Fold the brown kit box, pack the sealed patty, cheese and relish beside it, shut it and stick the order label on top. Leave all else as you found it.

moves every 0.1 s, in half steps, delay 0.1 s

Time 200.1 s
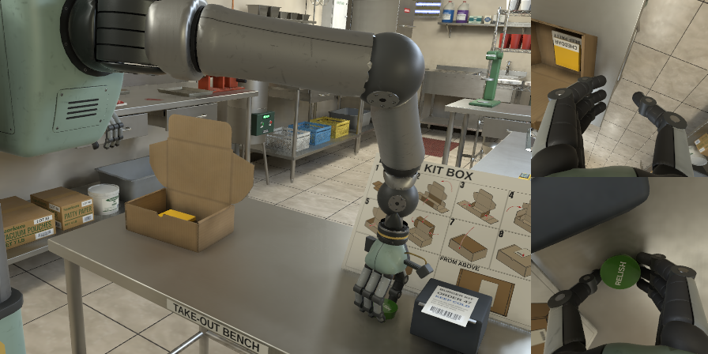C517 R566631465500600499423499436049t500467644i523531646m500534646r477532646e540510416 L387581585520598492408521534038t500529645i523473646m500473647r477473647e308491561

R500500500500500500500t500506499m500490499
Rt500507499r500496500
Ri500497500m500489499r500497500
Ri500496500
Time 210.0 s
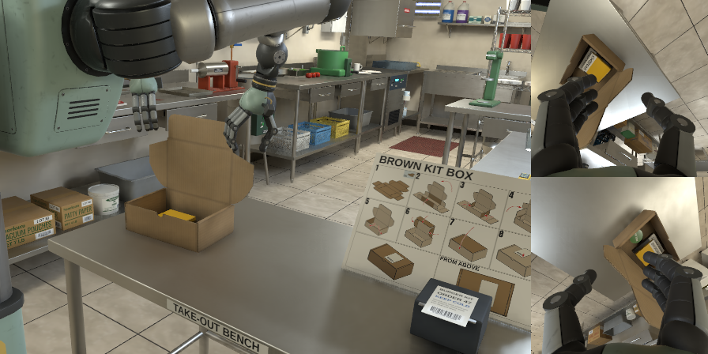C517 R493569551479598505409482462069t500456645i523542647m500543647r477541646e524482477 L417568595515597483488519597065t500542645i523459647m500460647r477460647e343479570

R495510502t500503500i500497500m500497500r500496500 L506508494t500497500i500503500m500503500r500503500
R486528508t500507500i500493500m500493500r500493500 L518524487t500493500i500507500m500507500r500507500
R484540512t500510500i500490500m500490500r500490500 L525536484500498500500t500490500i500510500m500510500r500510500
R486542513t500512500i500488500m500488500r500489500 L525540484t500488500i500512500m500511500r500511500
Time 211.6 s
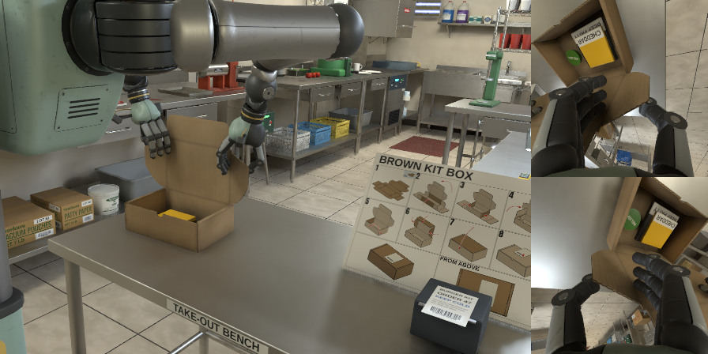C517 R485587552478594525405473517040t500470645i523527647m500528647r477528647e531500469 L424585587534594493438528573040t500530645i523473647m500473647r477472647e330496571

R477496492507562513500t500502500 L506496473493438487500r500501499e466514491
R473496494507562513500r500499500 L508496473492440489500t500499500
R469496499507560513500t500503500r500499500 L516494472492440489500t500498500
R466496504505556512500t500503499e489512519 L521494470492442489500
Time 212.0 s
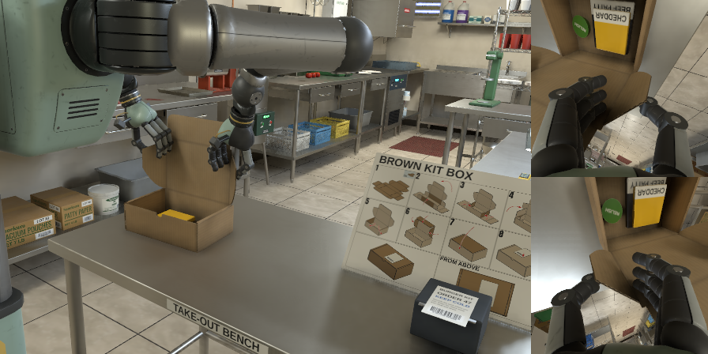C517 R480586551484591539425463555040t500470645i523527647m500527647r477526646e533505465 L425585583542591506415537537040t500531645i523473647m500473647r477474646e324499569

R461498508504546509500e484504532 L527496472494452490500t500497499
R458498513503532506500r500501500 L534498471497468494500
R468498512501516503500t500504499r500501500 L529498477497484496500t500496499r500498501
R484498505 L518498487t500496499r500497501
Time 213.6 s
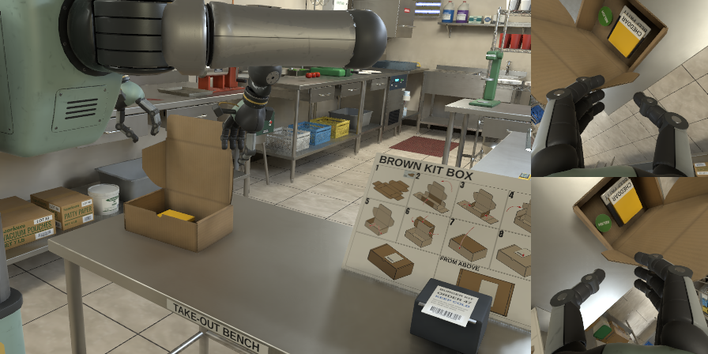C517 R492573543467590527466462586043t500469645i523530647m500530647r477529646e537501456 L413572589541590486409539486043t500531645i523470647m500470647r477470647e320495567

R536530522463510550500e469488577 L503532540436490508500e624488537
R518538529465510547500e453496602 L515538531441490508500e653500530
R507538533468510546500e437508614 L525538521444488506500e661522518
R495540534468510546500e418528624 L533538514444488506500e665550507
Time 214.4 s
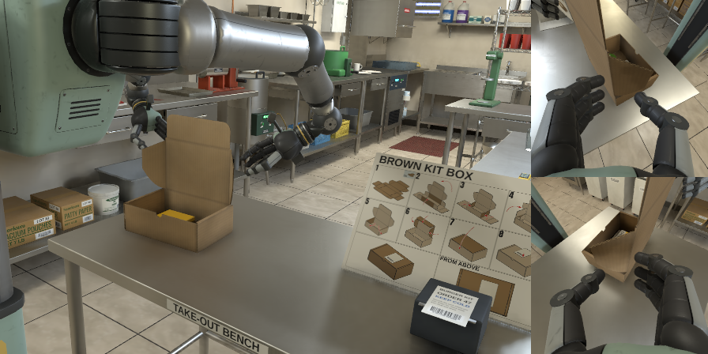C517 R493587557414551497496499600043t500469645i523530647m500530647r477530646e510512494 L424586598541552425412501453044t500531645i523470647m500470647r477470647e372512571

L498494492
hold
hold
R498500499
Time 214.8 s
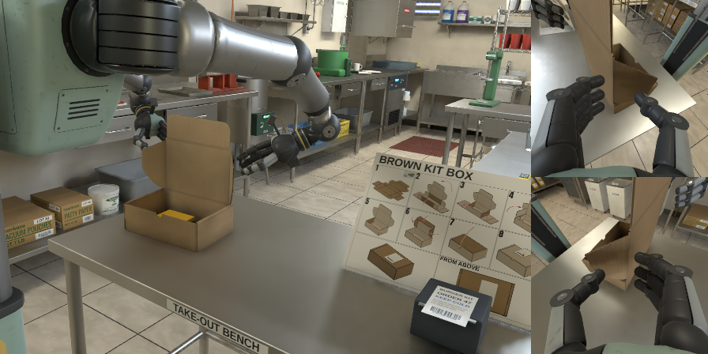C517 R493587556413550497496500600043t500469645i523530647m500530647r477530646e510513494 L424586596542550424412500452044t500531645i523470647m500470647r477470647e372512571

hold
L500498496
R496498495
hold
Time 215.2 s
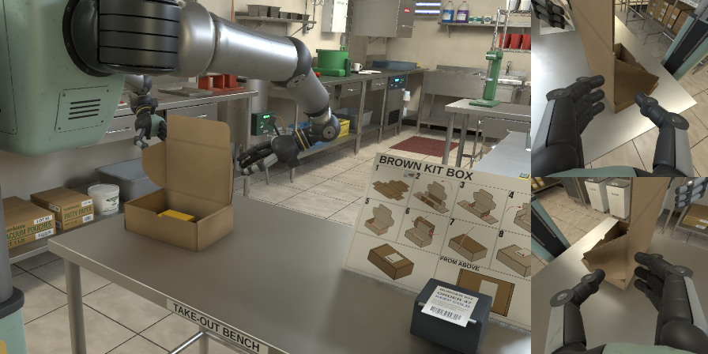C517 R493587557413549497496500600043t500469645i523530647m500530647r477530646e510513494 L424586597542550424412500452044t500531645i523470647m500470647r477470647e372512571

hold
hold
R482498499500504500500t500502500i500497500m500497500r500498500 L506498481500492500500t500497500i500503500m500503500r500503500
R462498502502508501500t500503500i500498500m500498500 L515498465500484500500t500496499m500502499r500502499
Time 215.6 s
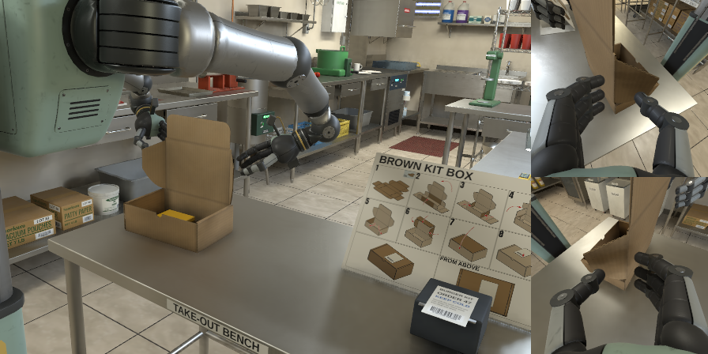C517 R491587557413549497497500600042t500469645i523530647m500529647r477529646e510513494 L425586596543550425413500450043t500531645i523470647m500470647r477470647e370511572

R455500498502516501500t500501500r500499500 L516498459501478498500t500499500i500501500m500501500r500501500
R456500492500520500500t500502500i500499500m500499500r500499500 L512498458503478499500t500497500i500502500m500502500r500502500
R460498489504520497500t500501500r500499500 L508496461506482497500t500493499i500504499m500504500r500504500
R465496490509518496500 L509496464511486492500t500490498i500506499m500506499r500506499
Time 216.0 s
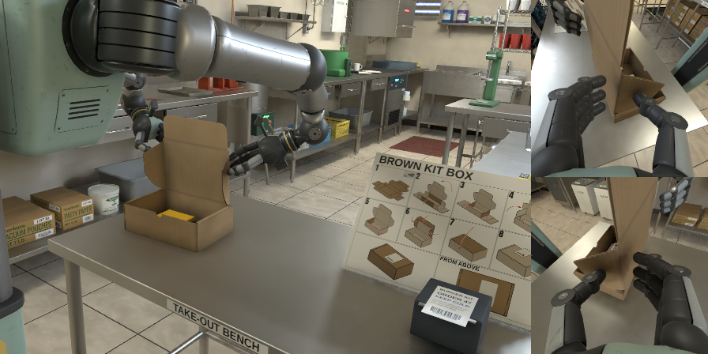C517 R482588557414550509509499600039t500471645i523528647m500528647r477528646e520519483 L428587588555551433422502437037t500528645i523473647m500473646r477473646e351513573

R473498483518512492500 L501498466520492488500t500501500i500499500m500499500r500499500
R477500476526506487500e541530418 L492500468528496483500t500504501r500498501
R477502471531504485500 L488502468529498482500t500507502m500497501r500497501
R478504470531502485500 L483506468529498482500t500505501
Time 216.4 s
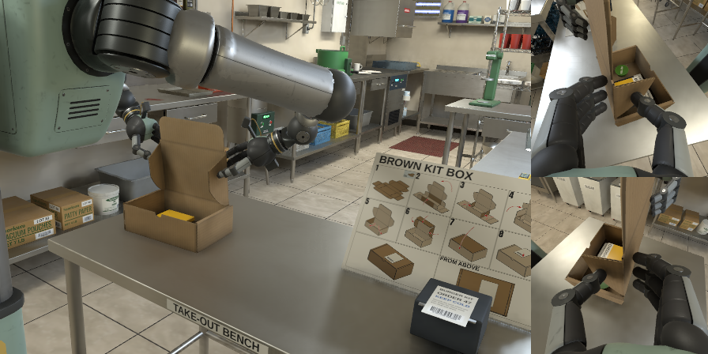C517 R477589553420555523514481597038t500471645i523528647m500527647r477527646e530527463 L427588582562556445426521437037t500528645i523473647m500473646r477473647e329519569

R481510469531500485500 L485510469530498482500t500504501
R484512471532500483500 L487512470530500482500i500501500
R484516471532502483500t500500501i500499500 L487514470529500482500
R484518471532500483500 L486516472529500482500
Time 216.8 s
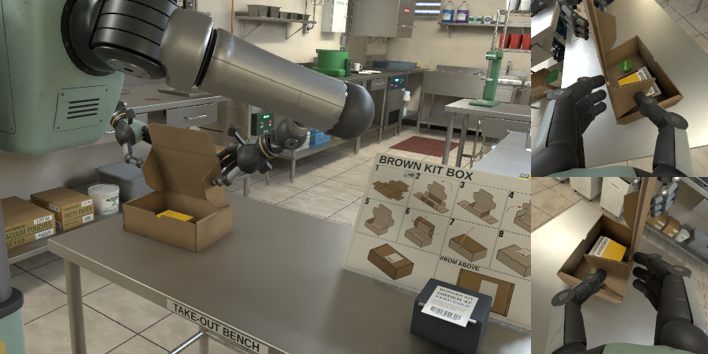C517 R474592547427558536510457590038t500471645i523528647m500527647r477527646e534531448 L424591576570558458430544444041t500531645i523472647m500473647r477473647e314521563

R486520472530500482500 L485518473529500484500t500499500i500502500
R487520474530500482500 L484520475529500484500
R487524474529500484500i500497499 L486522476529502484500e466498479
R489526475530498482500 L487524479529502484500t500498500i500503500
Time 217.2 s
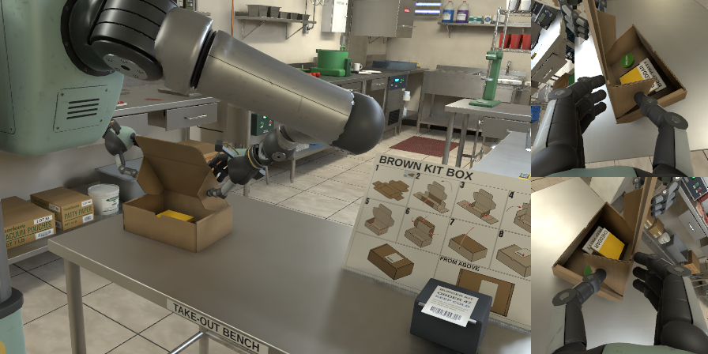C517 R471596542435558549503437578039t500471646i523529647m500527647r477527646e535533436 L420595571576557471436563457041t500531646i523472647m500473647r477473647e304521557

R493524476529498482500 L487522482531502485500
R496524477527498481500t500500499i500496499e500504468 L485522485530502487500t500497499
R496514486516498488500t500501499 L491512491518502492500t500497499
Ri500495499 L496504495t500497499i500503499
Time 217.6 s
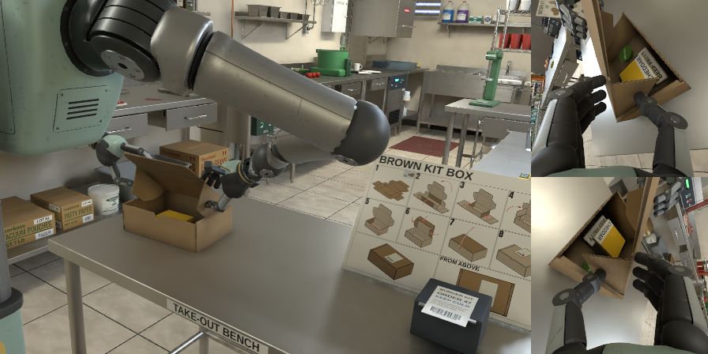C517 R470601538441556558492425565039t500470645i523529647m500527647r477527646e535534429 L418600568581555481441576472040t500530645i523473647m500473647r477473647e299522553

R499500497502500501500 Lt500497499
R501500498i500494499
Li500502499
hold
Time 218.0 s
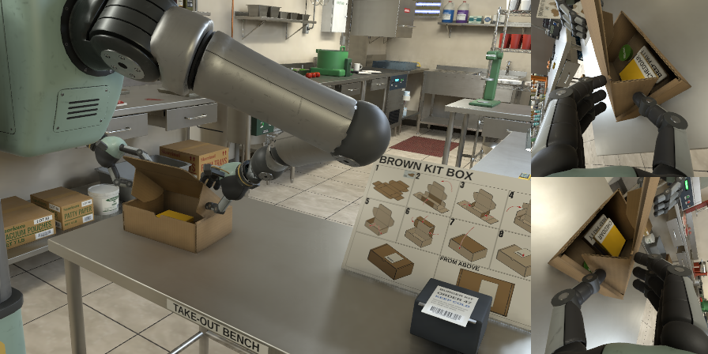C517 R470601538440555558493424565039t500471645i523528647m500527647r477527646e535535429 L418600569581555480441576472038t500529645i523473646m500473647r477473647e299522553

Ri500494499 Lt500498500
L492488502t500502500i500497500m500497500r500496500
L476472510499498502500t500506500i500493500m500493500r500493500
L468454512495494504500t500512500i500489500m500490500r500490500
Rt500502499 L471444507491488511500t500513500i500487500m500488500r500489500
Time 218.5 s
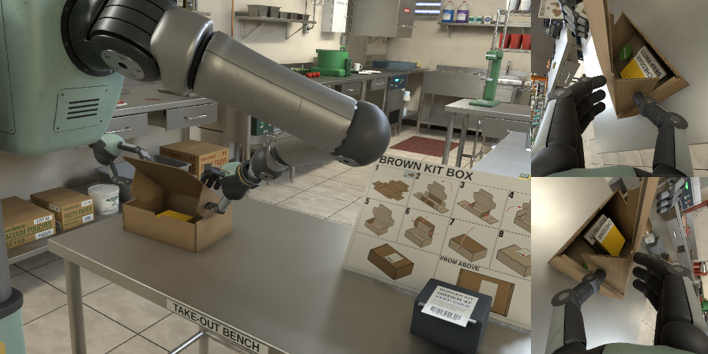C517 R470601538440555558493424565039t500471645i523528647m500527647r477527646e535535429 L415596570581556481441575470044t500531645i523470646m500469647r477469647e295518550

L480432496484480521500t500514500i500487500m500488500r500488500
Rt500502500 L492418482475468529500t500513500i500487500m500488499r500488499
Rt500502500i500494499 L507418474469462535500t500513500i500488500m500488499r500487499
L523432474468460537500t500513500i500488500m500488500r500487500
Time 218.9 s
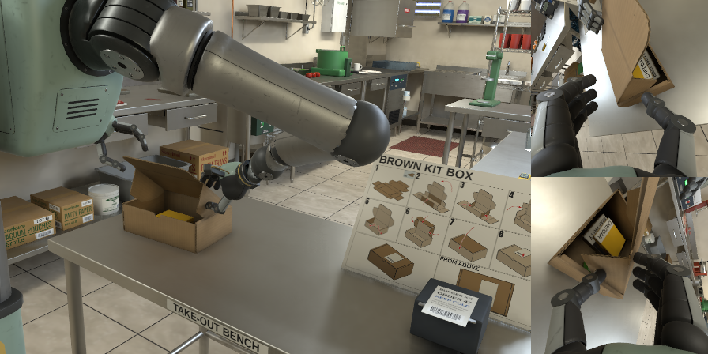C517 R470601538440555558493424565038t500471645i523527647m500527647r477527646e535535429 L411581569573567486437559449073t500546645i523455646m500455647r477456647e292511549

L542454478471462536500t500513500i500488500m500488500r500488500
Rt500502500 L559478485473466533500t500513500i500488500m500488500r500488500e594502570
L573496488475470529500t500510500i500488500m500488500r500488500e612500574
L580506492477470526500t500513500i500490500m500488500r500489500e625506567
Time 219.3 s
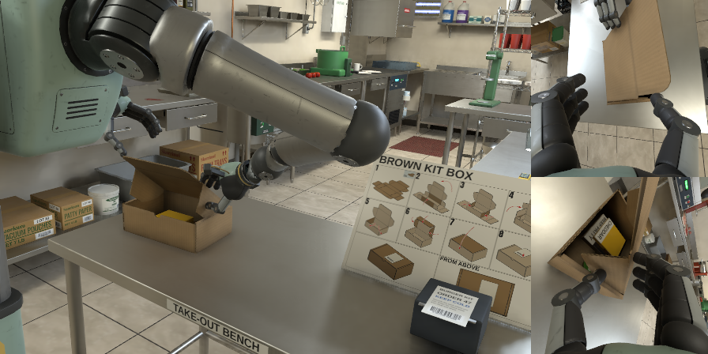C517 R470601538440555558493424565038t500471645i523527647m500527647r477527646e535534429 L421573565558581488444529422101t500560645i523441647m500441647r477441647e309511562

L562508491484478521500t500511500i500489500m500489500e600506546
L529502493492490510500t500510501i500494501m500491500r500491500
Li500494500
Rt500501500 L495498497t500505500
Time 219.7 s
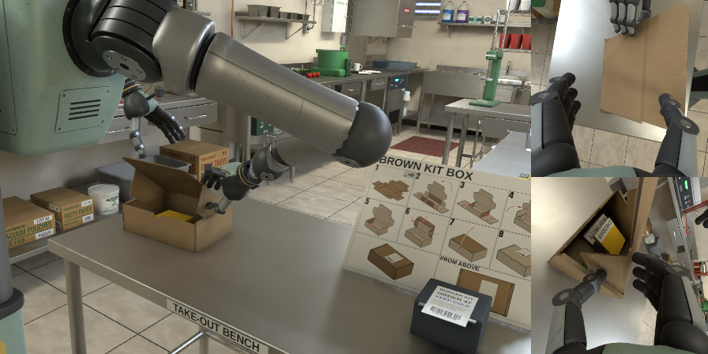C517 R471601538440555558493424565038t500472645i523526647m500527647r477527646e535535429 L432574564549586486452514414126t500573646i523428647m500427647r477428647e322511568

Ri500496499 Lt500502499
Rt500501500 L498500499500500500500
hold
R498500499t500499500i500499500m500501500r500501500 L499500497
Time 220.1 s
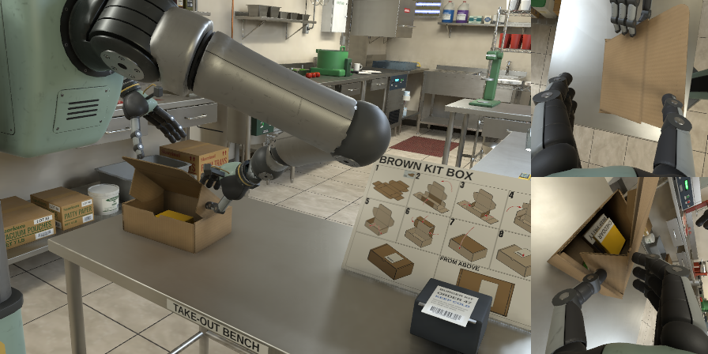C517 R470601538440555558493424565038t500472645i523526646m500527647r477527646e535535429 L431574564549586486452514414126t500575645i523426647m500426647r477426647e322511568

Rt500495500i500503500m500505500r500505500 L494510490
R499498497t500490500i500508500m500508500r500508500 L487520482
R511488497t500485500i500513500m500511500r500511500 L485526478500502500500
R525476496t500484499i500514500m500512500r500512500 L483530477t500501500
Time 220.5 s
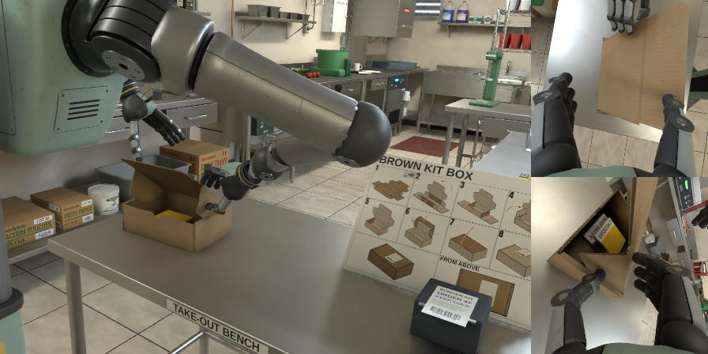C517 R471601538440555558493424565048t500467645i523530647m500532647r477532646e536534428 L430577561549586486452514414126t500575645i523426647m500426647r477426647e320513567

R534472501495504502500t500487500i500514500m500512500r500512500 L482536474
R535478510486508504500t500489500i500513500m500512500r500512500 L485540473
R532488536471518507500t500489500i500512500m500512500r500512500 L486544476501500498500t500502499
R530498562455528512500t500488500i500512500m500512500r500512500 L487548479
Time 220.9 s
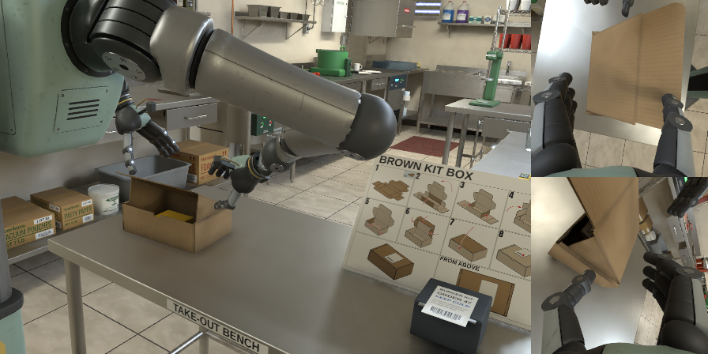C517 R478596539442558557498429570076t500452645i523546647m500546647r477546647e537531431 L427586556549586486451514414126t500575645i523426647m500426647r477426647e317517565

R528504582442536514500t500487500i500512500m500512500r500512500 L487548482501500498500t500502499
R526510590437540515500t500488500i500512500m500512500r500512500e475488640 L488548484504500497500
R519512590438538516500t500489501i500512500m500512500r500512500 L492544486t500502499
R509514592444536515500t500491500 L492542486504500497500
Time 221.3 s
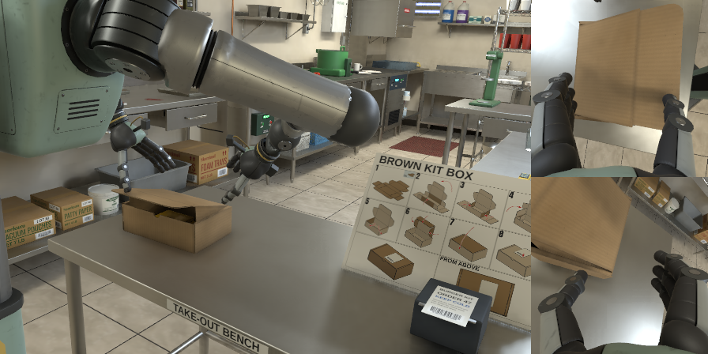C517 R485598557448574543526466590104t500439645i523561647m500561647r477561647e531529458 L425597553550586487451516414126t500576645i523426647m500426647r477426647e315522563

R479520587459526507500 L492540489504500497500
R452524586477514504500 L493534492505500498500t500501500
R437526584487508502500 L497520494504500497500
R436528583490508501500
